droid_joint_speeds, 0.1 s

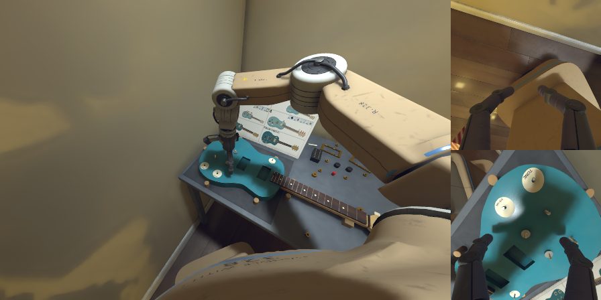R joints 95 10 -109 69 -74 9 158, 461 -169 842, 0 -1 -100, 99 -15 0, 118, tips 0 -66 148, 0 68 148. L joints 17 28 -120 54 1 -22 -97, 50 331 430, 0 0 -100, 84 -54 0, 40, tips 0 28 146, 0 -28 147. Torso joints 475. Base. Head -20 49. Camera 96 -26 1342, 62 -23 -75, -34 -94 0

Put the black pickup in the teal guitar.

[0.00, 0.00, 0.00, 0.00, 0.00, 0.00, 0.00, 0.00, 0.000, 0.000, 0.000, 0.000, 0.000, 0.000, 0.00, 0.00, 0.00, 0.00, 0.00, 0.00, 0.00, 0.68, 0.000, 0.000, 0.000, 0.000, 0.000, 0.000, 0.000, 0.000, 0.000, 0.00, 0.00, 0.00]
